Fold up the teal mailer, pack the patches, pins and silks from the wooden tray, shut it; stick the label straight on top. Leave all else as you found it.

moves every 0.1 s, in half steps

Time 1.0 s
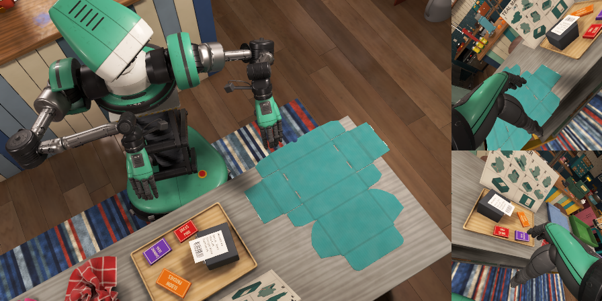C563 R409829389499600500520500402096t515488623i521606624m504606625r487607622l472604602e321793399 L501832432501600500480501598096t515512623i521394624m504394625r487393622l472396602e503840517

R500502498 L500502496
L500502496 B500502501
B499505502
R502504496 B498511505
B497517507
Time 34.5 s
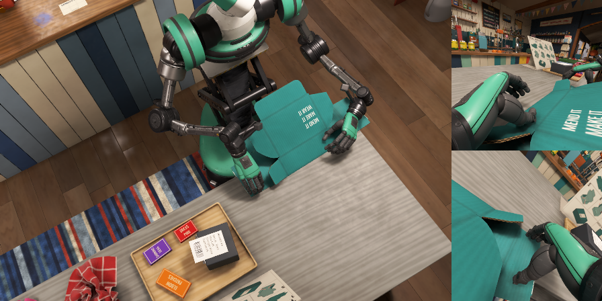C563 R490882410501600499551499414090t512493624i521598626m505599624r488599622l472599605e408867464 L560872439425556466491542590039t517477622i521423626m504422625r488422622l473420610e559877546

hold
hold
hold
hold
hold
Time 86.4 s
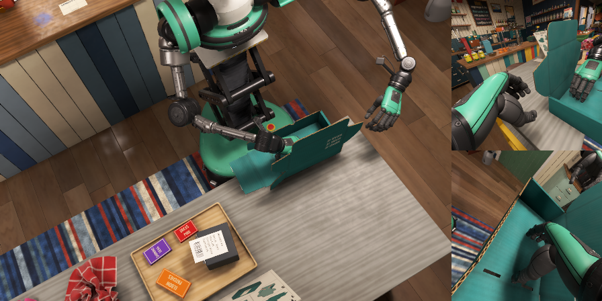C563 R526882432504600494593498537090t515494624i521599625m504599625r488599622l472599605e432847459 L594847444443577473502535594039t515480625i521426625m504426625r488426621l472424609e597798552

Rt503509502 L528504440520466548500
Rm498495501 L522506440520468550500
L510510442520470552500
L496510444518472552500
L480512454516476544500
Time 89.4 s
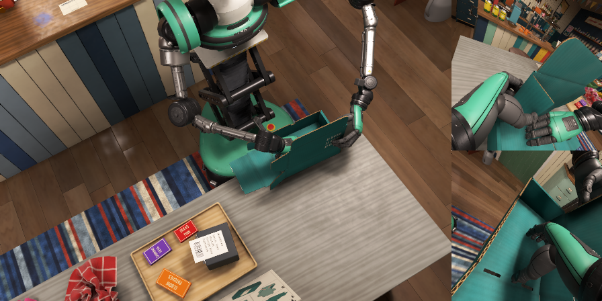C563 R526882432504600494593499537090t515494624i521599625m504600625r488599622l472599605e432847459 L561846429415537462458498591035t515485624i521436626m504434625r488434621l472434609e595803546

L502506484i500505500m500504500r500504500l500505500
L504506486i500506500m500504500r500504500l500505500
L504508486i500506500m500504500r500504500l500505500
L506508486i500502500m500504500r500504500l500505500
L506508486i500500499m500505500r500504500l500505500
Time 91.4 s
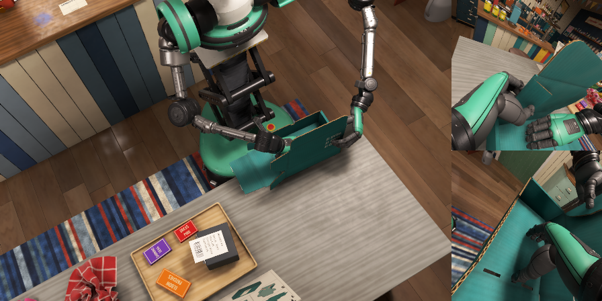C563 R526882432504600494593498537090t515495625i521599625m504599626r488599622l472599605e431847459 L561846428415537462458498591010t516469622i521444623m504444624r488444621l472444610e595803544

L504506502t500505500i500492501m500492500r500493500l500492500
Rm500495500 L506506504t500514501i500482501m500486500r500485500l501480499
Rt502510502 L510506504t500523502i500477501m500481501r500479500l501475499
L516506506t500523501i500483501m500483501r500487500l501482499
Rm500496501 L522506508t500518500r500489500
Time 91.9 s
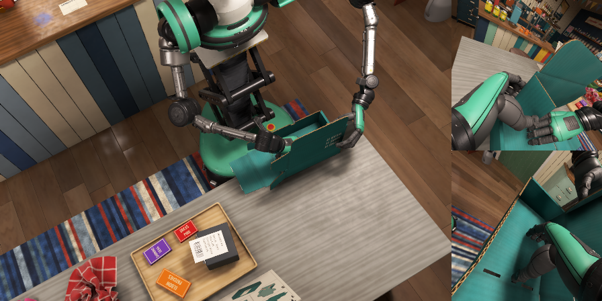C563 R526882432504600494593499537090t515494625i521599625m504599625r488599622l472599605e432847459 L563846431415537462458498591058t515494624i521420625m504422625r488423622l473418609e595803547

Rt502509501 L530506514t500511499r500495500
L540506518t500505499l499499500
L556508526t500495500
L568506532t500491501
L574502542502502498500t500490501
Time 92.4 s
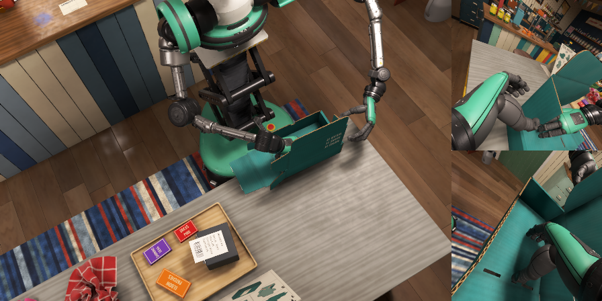C563 R526882432504600494593499536090t515494624i521599625m504599625r488599622l472599605e432847459 L575846438415537462458498591060t515494624i521420625m504420625r488419622l472417609e597802553

L572496548500506496500t500492501
L570494554500506496500t500494500
Rt502509502 L568496556500506496500t500496500
Rm500496502 L566494556502506494500
L562494550502506494500
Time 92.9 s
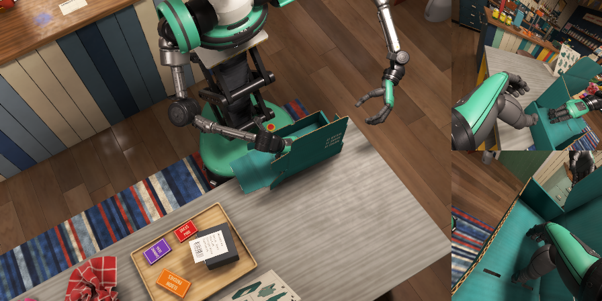C563 R526882432504600494593499536090t515495625i521599625m504599625r488599622l472599605e432847459 L591843454416541466462500593052t515487624i521420625m504420625r488419622l472417609e598799563

L542498530
L520504508
hold
hold
Rt502508501
Rm499497501 L504506492500500500500
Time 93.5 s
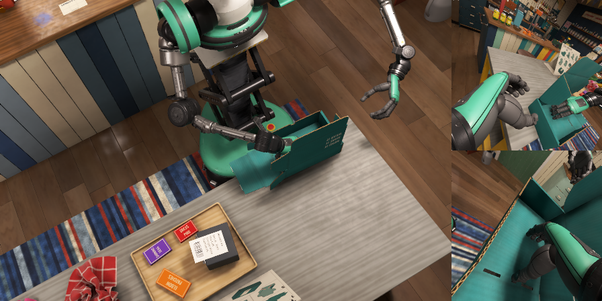C563 R526882432504600494593498536090t515495624i521599625m504599626r488599622l472599605e431847459 L595842457416542467463500593052t515487624i521420625m504420625r488419622l472417609e598799566

L502502486496498498500
L502496476490496496500
L500490464484494492500
L500482450480492488500
L500474440474488486500
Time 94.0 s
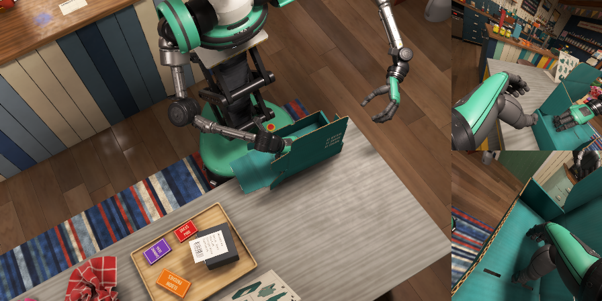C563 R526882432504600494593498537090t515494624i521599625m504599626r488599622l472599605e431847459 L594839451419543459460512591052t515487624i521420625m504420625r488419622l472417609e598800565

L502468432472482482500
Rt502508502m500498500 L506466428470476480500
L508464426472472478500
L512468428476468478500
L514472434484466476500e498524504
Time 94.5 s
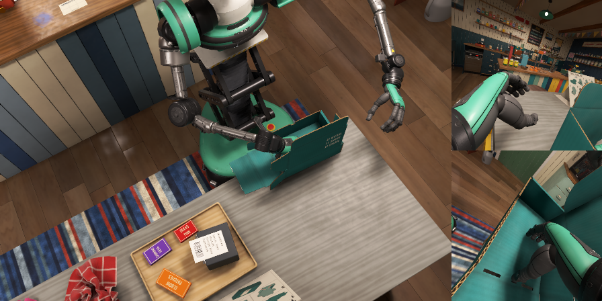C563 R526882432504600494593499536090t515495625i521599625m504599625r488599622l472599605e432847459 L596828433441543432447542573052t515487624i521420625m504420625r488419622l472417609e598805561

Rm500498501 L518482442492464476500e498526504
L520494454502466478500
L522510468514468480500e494540508
Rt502507501 L520522484524474480500e490548514
L512536500534482480500e488552516
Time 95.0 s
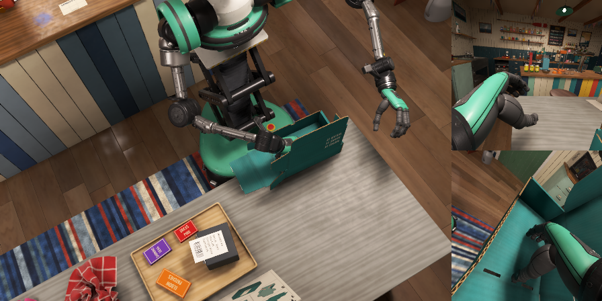C563 R526882432504600494593499536090t515495625i521599625m504599625r488599622l472599605e432847459 L601829426469559425437547562052t515487624i521420625m504420625r488419622l472417609e596813558

L502548518542492482500e488550520
Rm500498502 L492552532546504484500e488544522
L482550544546516486500e488540526
L472546556544528488500e488538528
L466540566540538490500e488534530
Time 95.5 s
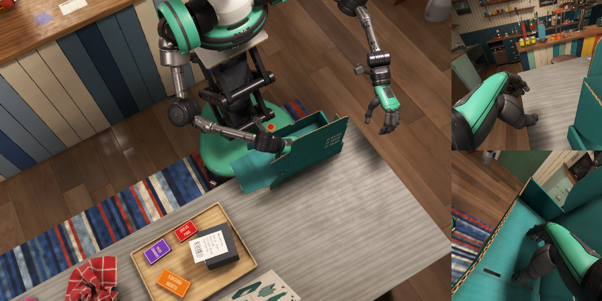C563 R525882432504600494593498536090t515495624i521599625m504599626r488599622l472599605e431847459 L596841439472585456451527583052t515487624i521420625m504420625r488419622l472417609e592825561

L464532572534544492500e488532532
Rt502506501 L464522574528548494500e488528534
L466516576522550496500e488526532
L470510572516550496500e488520532
Rt501506501 L476506566512546496500e490518530
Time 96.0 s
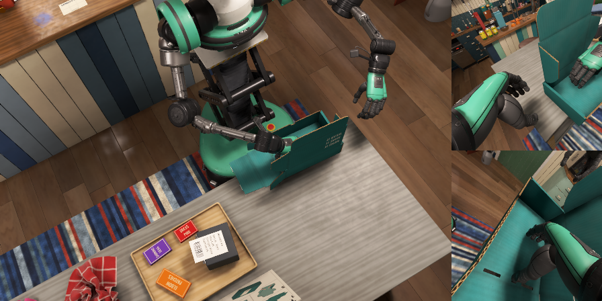C563 R526882432504600494593498536090t515495624i521599625m504599626r488599622l472599605e431847459 L586845459465592484486511598052t515487624i521420625m504420625r488419622l472417609e588834566

L482502556508540496500e492514528
Rm499499500 L486502546504534498500e492512526
L492500534502528500500e494508524
L496502522502518500500e496504520
Rt502507502 L502504508502510500500
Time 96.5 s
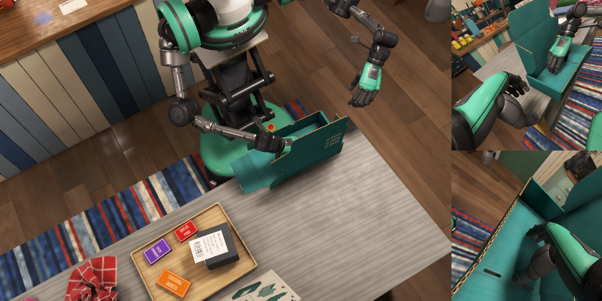C563 R526882432504600494593499536090t515494624i521599625m504599625r488599622l472599605e432847459 L582845472465594497514508599052t515487624i521420625m504420625r488419622l472417609e586837569

hold
Rm500499501 L504504492
Rt502507501
hold
R498524496t501505501i500498500m500497501r500499500l500499501 L500506492500500500500
R500492496504506500500t500507500i500492500m500492501r500494500l500494503 L466508488498504490500
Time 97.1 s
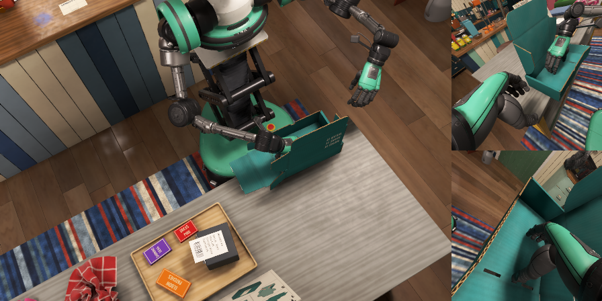C563 R525882432504600494593499536089t515495624i521599625m504599625r488599622l472599605e432847459 L582845472465594497515508599052t515487624i521420625m504420625r488419622l472417609e586837568

R500450496506514500500t500512500i500488500m500487500r500489500l500491504 L420512484496510478500
R496418494506522496500i500488500m500488500r500489500l501492503 L386514480492512470500
R488412496508528496500t500509500i500490500m500490500r500489500l501490502 L378516476490512470500
R474426496510534496500t500503500i500495500m500495500r500496500l500495501 L388520466488512472500
R460438492512542496500t500503500i500497500m500496500r500496500l500496500 L404526454490512476500
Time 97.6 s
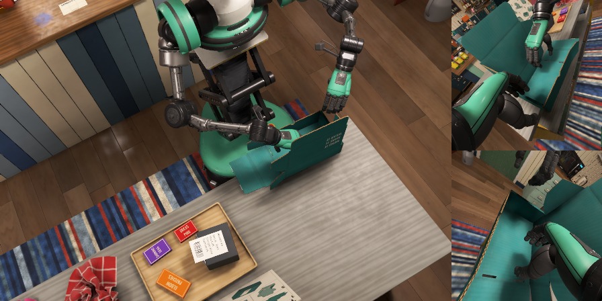C563 R523865432505600499598495517059t515509625i521583625m504583625r488585622l473585610e428845457 L558848467487599494526510596052t515487624i521420625m504420625r488419622l472417609e584840566

R446456484514548494500t500502500r500497500 L426532436494510482500
R434472478516552494500t500503500 L446536424498508488500
R424488470518552496500t500503500i500497500m500499500 L466542418502504492500
R416502462518550498500t501517498i500490499m500495499 L480548422504504494500
R416518448518548498500t500500499i500499500m501500500 L490552434504502496500
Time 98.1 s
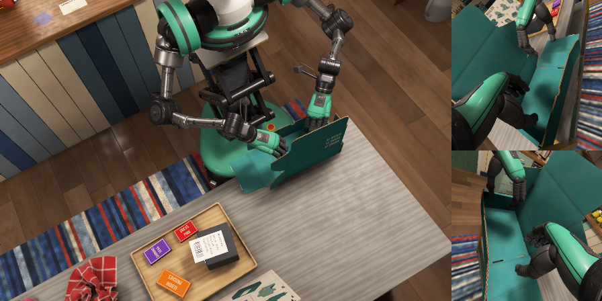C563 R508857427511599508597491477053t515512625i521580625m504581625r488582622l473584609e411847462 L546856451497600493532507594052t515487624i521420625m504420625r488419622l472417609e577845548

R418528436518548498500t500497500i500503500m500501500 L496556450504502498500
R430536424518546496500 L500560468504502498500
R444542414518542496500 L502562480504500498500
R470548406518540496500 L502564490504500498500
R494550402516536494500 L502564496504500500500
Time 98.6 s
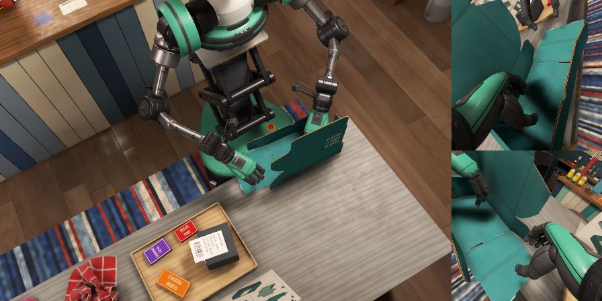C563 R489866408520596519578496438054t515512625i521581625m504581625r488582622l473584609e403847465 L544871442499600497534503594052t515487624i521420625m504420625r488419622l472417609e573847543

R522552406514532492500 L504564500504502500500
R542552414512528490500 L504560502
R540538442508518494500 L504544502502500498500
R522520472
hold
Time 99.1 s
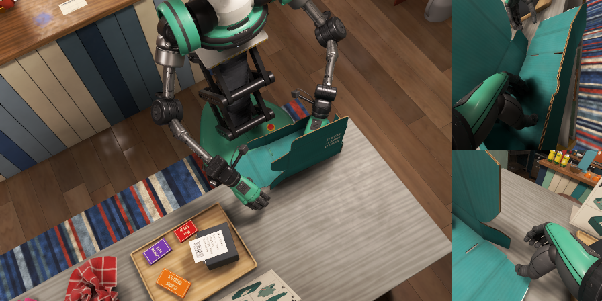C563 R495875392529593523565499424054t515512625i521581625m504581625r488582622l473584609e415848461 L544879443500600499535501594053t515487624i521419625m504420625r488419622l472417609e572849543

hold
Lt500499501
Lm500500501
hold
R504506494
Li500501501
hold
R504506494 Li500501500
hold
L504528500
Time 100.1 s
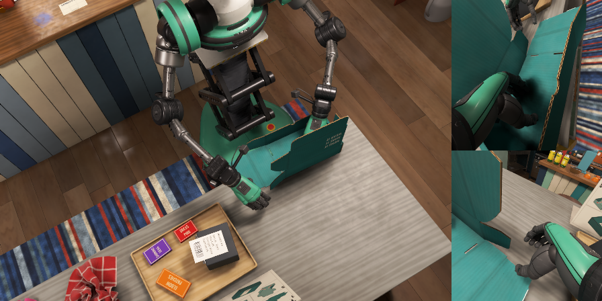C563 R496875392529593522565498424054t515512625i521581625m504581625r488582622l473584609e415848461 L544879443500600499534501594052t515487625i521420626m504420625r488419622l472417609e572849543

R514506500502502500500t500501500r500497500l500496500
R542510518504504502500t500509499i500496500m500498500
R558512534506506504500t500501500i500499500m500499500r500499500l499500500
R544510540504508504500t500506500i500496500m500498500r500499500l500499500 L504528502t500498500
R514508542502510504500t501518497i500490499m500494499
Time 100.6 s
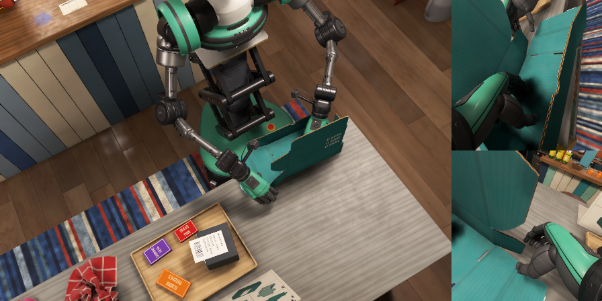C563 R504876399528593524562501421048t515516624i521579625m504580625r488579622l472582609e418850463 L544879443500600499534501594052t515487625i521420625m504420625r488419622l472417609e571849543

R488506546500510504500t500501500i500499500m500499500l500499500
R476506552498510504500t500494500m500500501
R478506558494510504500 Lm500499500
R492506564490508504500i500501500
R506506564488506504500m500500499e468522548
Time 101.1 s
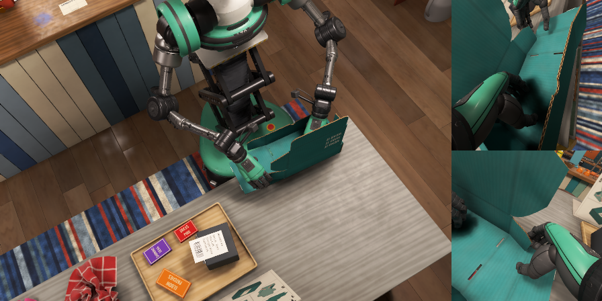C563 R499876413528595516554499416047t515516624i521579625m504578626r488579622l472580609e408854472 L544879443501600499534501594052t515487624i521420625m504420625r488419622l472417609e572849543

R522506560486506504500
R536508554484510502500 Li501500500
R550506544482512500500i500498500
R560506532480514498500 Lt500498500m499499501
R568504518480516494500i500498500 Li500501500
